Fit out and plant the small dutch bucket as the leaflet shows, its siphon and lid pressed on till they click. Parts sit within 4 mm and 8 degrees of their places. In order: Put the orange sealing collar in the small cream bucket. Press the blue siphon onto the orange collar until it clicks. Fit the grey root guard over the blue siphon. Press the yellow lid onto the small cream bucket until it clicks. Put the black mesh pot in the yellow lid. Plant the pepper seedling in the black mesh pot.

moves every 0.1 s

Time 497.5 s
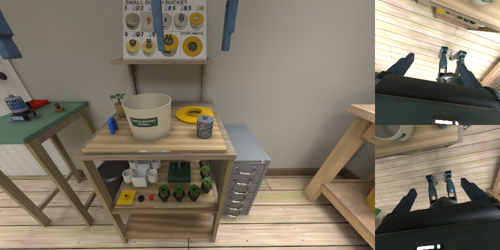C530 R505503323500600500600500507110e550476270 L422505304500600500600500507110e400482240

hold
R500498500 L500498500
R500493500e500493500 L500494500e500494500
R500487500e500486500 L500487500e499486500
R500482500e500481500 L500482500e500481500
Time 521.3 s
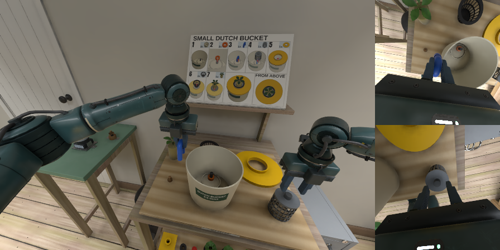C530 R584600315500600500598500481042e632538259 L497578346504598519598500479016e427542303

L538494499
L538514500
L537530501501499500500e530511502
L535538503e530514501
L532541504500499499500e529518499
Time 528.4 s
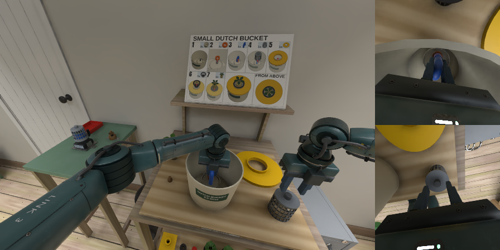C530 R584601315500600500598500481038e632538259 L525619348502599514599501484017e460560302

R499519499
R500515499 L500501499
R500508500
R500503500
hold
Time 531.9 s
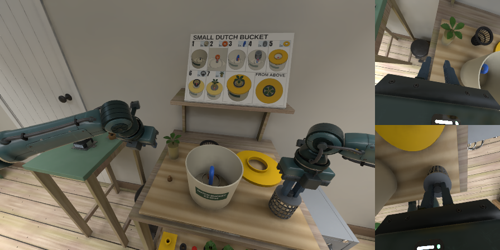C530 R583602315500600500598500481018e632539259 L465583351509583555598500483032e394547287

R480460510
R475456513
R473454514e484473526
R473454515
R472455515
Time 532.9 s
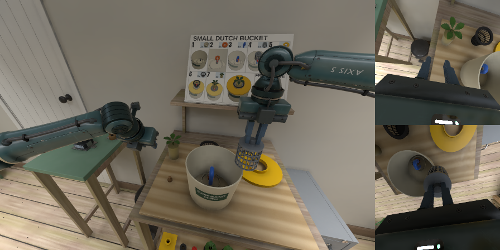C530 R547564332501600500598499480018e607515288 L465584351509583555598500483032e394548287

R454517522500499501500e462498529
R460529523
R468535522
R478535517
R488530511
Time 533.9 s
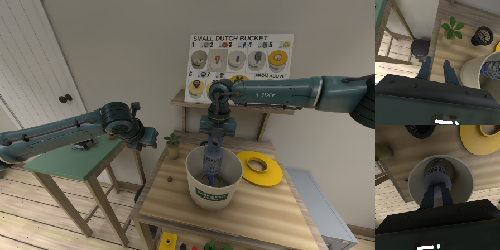C530 R526584345500600500598500481018e588521303 L465584351509583555598500483032e394548287

hold
hold
R502505501
R504512502
R503520501
R501526500
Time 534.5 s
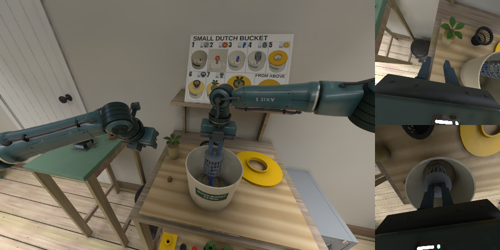C530 R527589345500600500598500481018e589524304 L465584351509583555598500483032e394548287

R500528500
R500527500e498508503
R499524500
R499520500
R500516501
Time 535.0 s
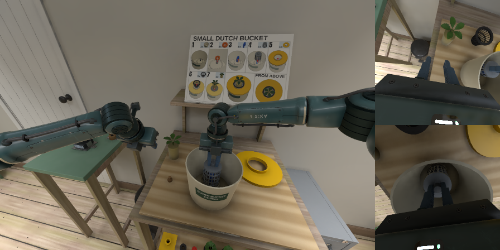C530 R527603345500600500598500481018e588529306 L465584351509583555598500483032e394548287

R501511500
R500505500500501500500
R500501500
hold
hold
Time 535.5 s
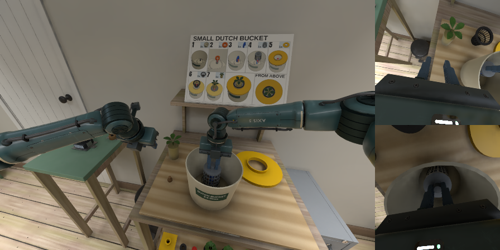C530 R527607345500600500598500480018e588531306 L465584351509583555598500483032e394548287

R500500500500500500515 L501503503502503500540
L502507507505506499500
L503511511508509497500
R500498500 L505514514510512497500
R500490500 L505515516511514496500
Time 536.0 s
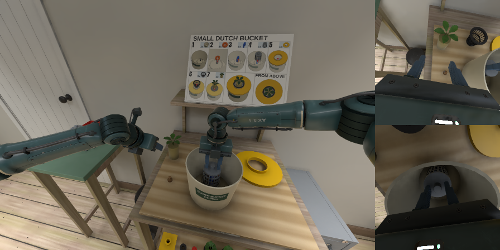C530 R527606345500600500598500480033e588531306 L467589357522575563594500467063e391552284

R501480501 L505515516511514495500
R507467502 L505516516511514495500
R515459505500500500540 L506516515511515494500
R527462510500501500540 L506514515511515493500
R538471514500502500540 L506512514510514493500
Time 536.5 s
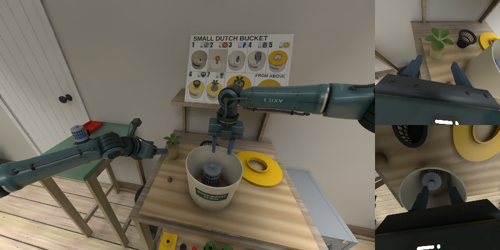C530 R536587349500600500598500479050e593524302 L469598366547558567582500442072e388561279

R545485516500502500540e521496487 L507510514507511494500
R548497518500501500540e519502489 L509509515505508495500
R548510518500500499540e517508491 L511509515503504498500
R545522516500500499538e514512494 L511509513
R542530514 L507506508501500500500
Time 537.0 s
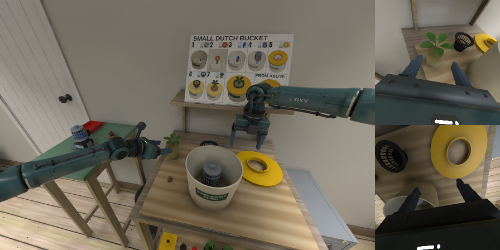C530 R562591357500600500598500478095e603526296 L474603373557550565575500434072e393563283

R538534510500499500500 L502502503
R537536510
R537536511501498500500
R533532511
R528527511500499500500
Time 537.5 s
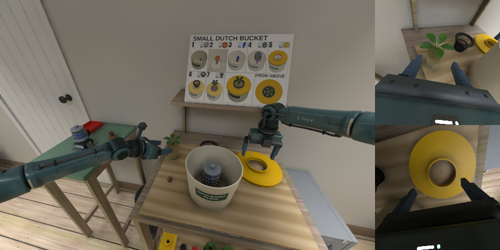C530 R582610363500600500598500481110e608537295 L475603373557550565575500434072e393563283

R516522508
R506518503
R501513501
R500508500
R500504500
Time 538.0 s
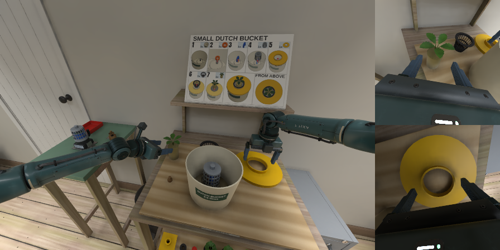C530 R585618365500600500598500481110e607542296 L475603373557550565575500434072e393563283

R500501500
hold
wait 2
R500507499500500500496
R500515498
R500516499
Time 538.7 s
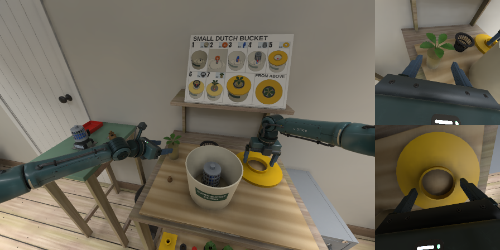C530 R585622364500600500598500481106e607543296 L475603373557550565575500434072e393563283

R500513500
R500507500
hold
hold
R500500500500500500474
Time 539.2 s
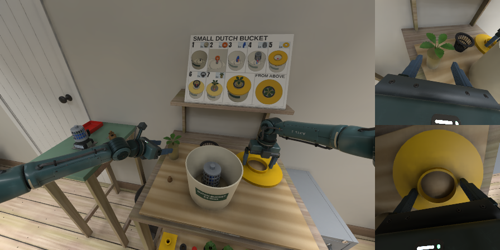C530 R585625364500600500598500481104e606545297 L475603373557550565575500434072e393563283

hold
hold
hold
hold
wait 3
R500492500
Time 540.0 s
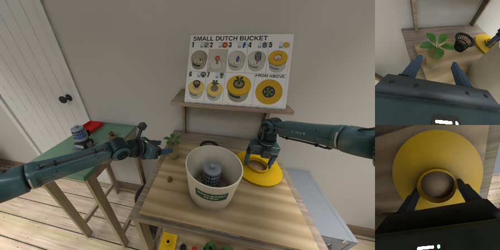C530 R585625364500600500598500481091e606545297 L475603373557550565575500434072e393563283

R500481500
R497467498e504481496
R494457496
R491451494
R489450492
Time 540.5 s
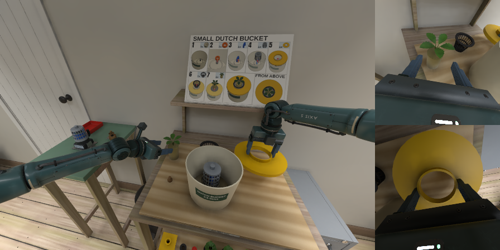C530 R582603362500600500598500481091e609536294 L475603373557550565575500434072e393563283

R488451492500500499500
R486451492
R479459490
R470470487e494483500
R461482483e492486502
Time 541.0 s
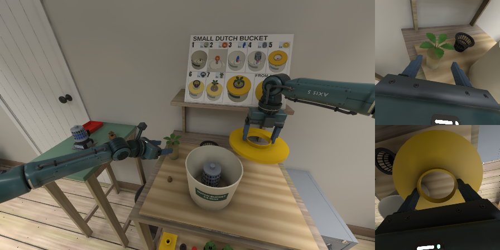C530 R569582356501600501598499481091e608525292 L475603373557550565575500434072e393563283

R456492480e491491504
R453498479e489493507
R452501479e486494509
R453502479e484494510
R453500478e481494511
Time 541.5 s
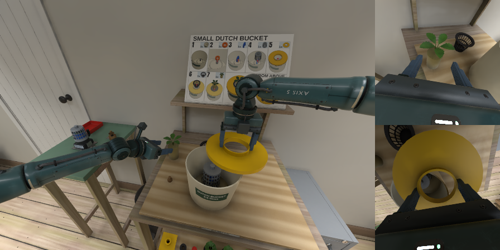C530 R543581344501600501598499481091e601521296 L475603373557550565575500434072e393564283

R454499479e479493511
R458499481499500501500e478493510
R467501485
R479504491
R490506495
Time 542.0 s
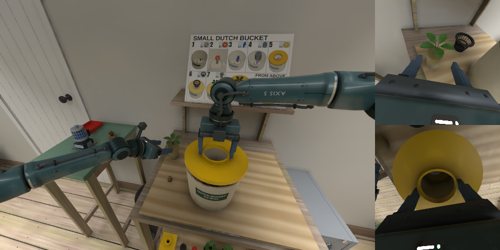C530 R526582337500600500598500481091e591518301 L475603373557550565575500434072e393563283

R497505499
R500503500
hold
hold
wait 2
R501505501
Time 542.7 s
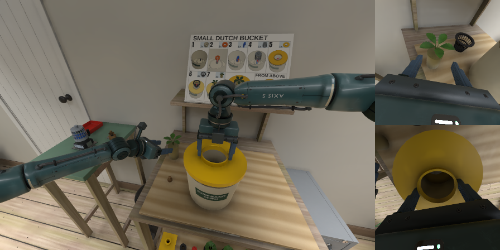C530 R525583336500600500598500481091e591519301 L475603373557550565575500434072e393563283

R501510501500501500500
R501512501
R501512500
R500512500
R500512500
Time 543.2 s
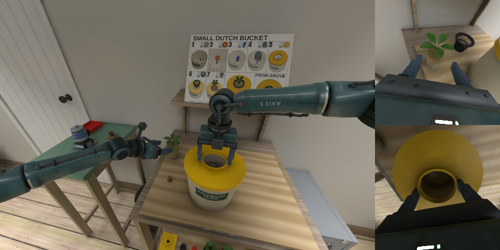C530 R526590337500600500598500480091e591522302 L475603373557550565575500434072e393563283

R500512500
R500516500
R501516500
hold
hold
hold
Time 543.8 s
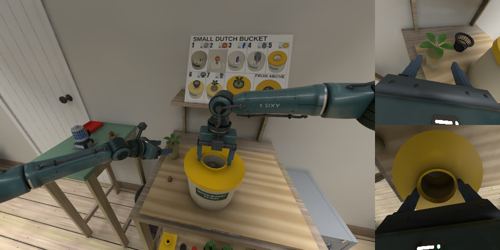C530 R526590337500600501598500480091e591522303 L475603374557550565575500434072e393564284

R500508501
R500501501
R500498501
R500497500 L500500500
R500497500
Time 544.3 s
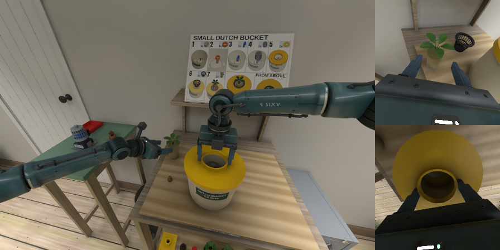C530 R526590337500600500598500480091e591522302 L475603373557550565575500434072e393563283

hold
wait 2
R500499500
R500501500501500500515
R500501499e500497499
Re499495499
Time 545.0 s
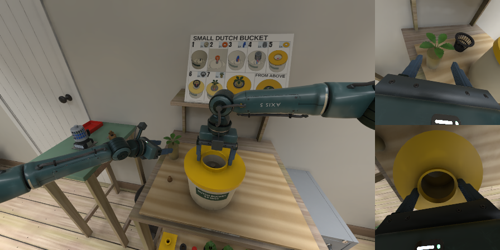C530 R526590337500600501598500480101e591522302 L475603373557550565575500434072e393563283

hold
hold
R500501500
R500499500
R500491500
R500482501
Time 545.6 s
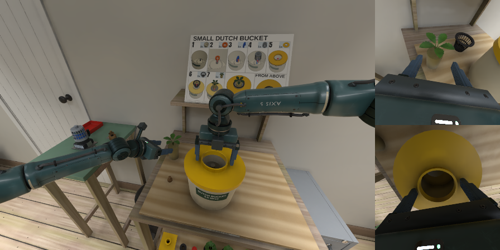C530 R526588337500600500598500480106e591521302 L475603373557550565575500434072e393564283

R502478507501502500500
R504479515502505500504
R508490530504509499500
R511502543506512498500
R514508550507514497500
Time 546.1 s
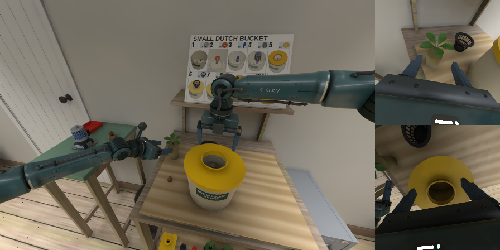C530 R529581349502600506595500468110e588519303 L475603373557550565575500434072e393564283

R514510552507515497500
R512514550508515497500e477508512
R509521548508516496500
R503531540507516496500
R497539534506516496500
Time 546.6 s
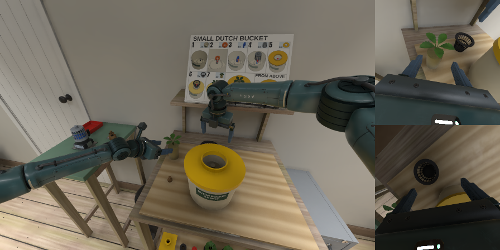C530 R535591375512598517581500441110e575526309 L475603373557550565575500434072e393564283

R492536530505515496500
R491530526504514497500
R493523516502509498500
R497519506501503499500
R499515502
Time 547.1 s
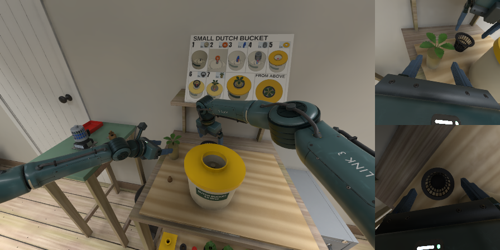C530 R531606386521596518568499427110e558539313 L475603373557550565575500434072e393564283

R500509501
R499505500
hold
hold
hold
hold
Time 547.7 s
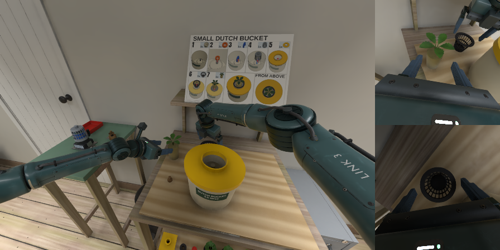C530 R531609386521596519568500427110e558540313 L475603373557550565575500434072e393564283

R500507501
R500514501500500501500
R500516500
R501513500
R500507500
